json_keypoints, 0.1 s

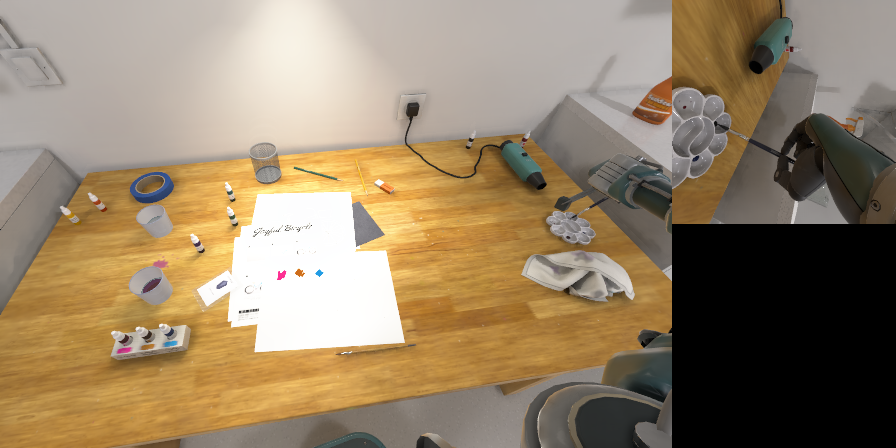R 424 -845 103, -28 -72 -63, 93 -36 0, 0, tips 18 36 107, 19 53 108, 7 44 67, -10 42 60, -21 41 54. Base. Head -17 50. Camera 126 -30 614, 61 -18 -77, -29 -96 0
{"arm": {"points": [457.7, -757.7, 178.6, 415.0, -841.0, 102.9, 433.7, -848.2, 102.8], "thumb": [17.6, 36.2, 106.7], "index": [18.9, 52.9, 108.3], "middle": [6.6, 43.8, 67.2], "ring": [-9.8, 41.8, 59.7], "little": [-21.2, 40.7, 54.4]}, "base": [0.0, 0.0, 0.000], "head": [-0.297, 0.871]}

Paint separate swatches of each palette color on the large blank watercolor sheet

{"arm": {"points": [455.9, -757.4, 193.9, 413.7, -840.2, 117.4, 432.4, -847.3, 117.4], "thumb": [18.3, 40.0, 104.9], "index": [19.4, 49.2, 105.9], "middle": [6.6, 44.0, 67.1], "little": [-20.8, 40.7, 54.5]}, "base": [-0.1, -0.2, 0.000]}
